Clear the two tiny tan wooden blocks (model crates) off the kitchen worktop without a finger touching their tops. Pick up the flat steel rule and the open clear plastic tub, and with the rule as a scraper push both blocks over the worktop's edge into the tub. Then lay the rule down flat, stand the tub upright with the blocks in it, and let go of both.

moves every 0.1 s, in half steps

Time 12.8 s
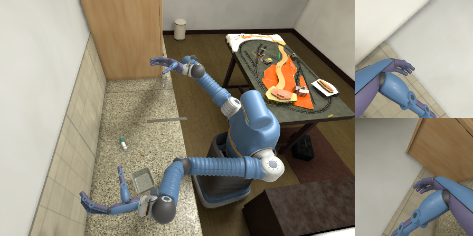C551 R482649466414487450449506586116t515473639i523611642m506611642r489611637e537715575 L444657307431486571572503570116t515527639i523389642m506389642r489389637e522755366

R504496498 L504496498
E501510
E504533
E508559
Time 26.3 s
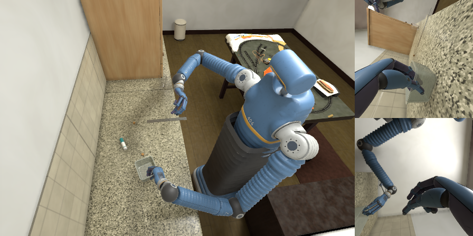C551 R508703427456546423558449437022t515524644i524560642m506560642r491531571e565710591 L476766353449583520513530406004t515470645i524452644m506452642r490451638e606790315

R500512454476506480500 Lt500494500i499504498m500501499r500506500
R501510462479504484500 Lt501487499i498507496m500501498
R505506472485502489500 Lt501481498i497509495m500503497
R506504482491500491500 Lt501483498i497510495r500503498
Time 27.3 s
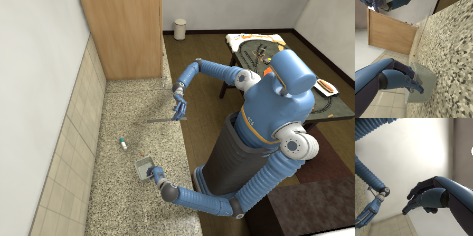C551 R508706419460539417549433444022t515524644i524560642m506560642r491531571e562726584 L476766353449583520513530406000t515468644i523452643m506453641r489455638e606790315

R505502490493500493500 L504480498
R507508487487500487500 L510470499
R509514487482500482500 L518464500500502500500
R513520493478500478500 L536466499500504500500
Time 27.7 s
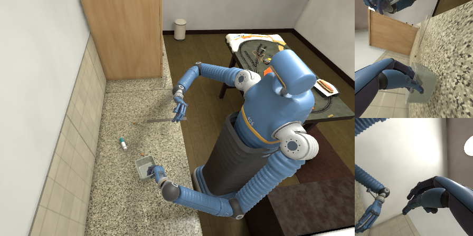C551 R509707417463535414543424451022t515524644i524560642m506560642r491531571e564735580 L478761353449584520512530405000t515468644i523452643m506453641r489455638e605789314

R514526503474502476500 L554472499502506498500e519506492
R512532519472502475500e579610471 L570482498502508498500e533514493
R513536533472500475500e597604475 L580490499502508498500e545518490
R513540553474502478500e612584484 L587496498502508498500e553518487
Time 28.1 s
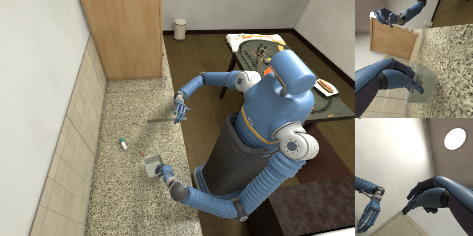C551 R511714420468524408527410467022t515524644i524560642m506560642r491531571e580757575 L491757354451584523508531405000t515468644i523452643m506453641r489455638e612792311

R514544568474502478500e625572489 L589496498502508498500e555516487
R515548582476502482500e636564488 L589498498502510496500e557514487
R516552590477504486500 L590500500502510496500e559514487
R520554594479504488500 L591498498502510496500e561512488
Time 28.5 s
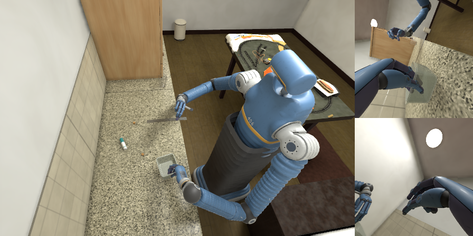C551 R514724437469512406513402483022t515524644i524560642m506560642r491531571e608770573 L510757354454584527502532405000t515468644i523452643m506453641r489455638e625795309

R524556595481504490500 L593498498502510496500e561512488
R528554593485502493500 L591498498502510496500e563510488
R532556589486502495500 L591500498502510496500e565508488
R536556588486502497500 L591498498500510496500e567506490
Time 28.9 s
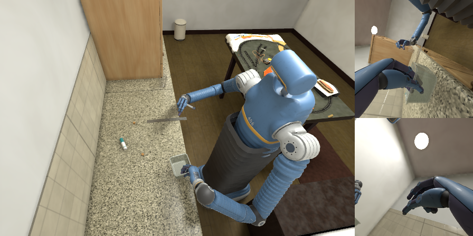C551 R519735458467502406507400495022t515524644i524560642m506560642r491531571e634774571 L529757354457585532496533406000t515468644i523452643m506453641r489455638e638797306

R539560584486502499500 L593498498502508496500e569506490
R541564580486500501500 L592498500502508496500e571504490
R545568574486500503500 L591500498502510496500e573502493
R548570569486498503500 L583504497502510496500e573500497
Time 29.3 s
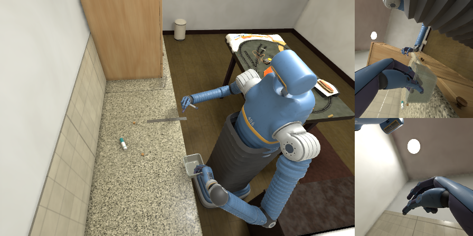C551 R526747473465494406506400504022t515524644i524560642m506560642r491531571e654774566 L546757354461585534492534406000t515468644i523452643m506453641r489455638e654798304

R551576561484498503500 L575514497502508498500e574500501
R552584549482496504500 L559532493500506498500e576502505
R551588535481494506500 L543548490500504498500e571502513
R544584520481494508500 L523558488e563502518
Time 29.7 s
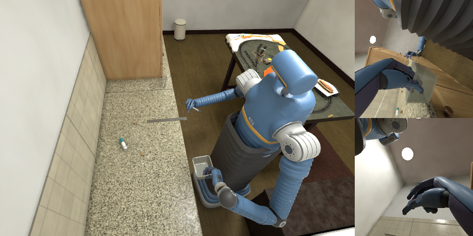C551 R539766487467480408509402518022t515524644i524560642m506560642r491531571e665777559 L561764353464585537488535407000t515468644i523452643m506453641r489455638e669799305

R537578509483494507500 L509562489e551502519
R528560501488494505500 L503550490e535502513
R518538498492494503500 L503534492e521500510
R508520497 L500516496e512500505
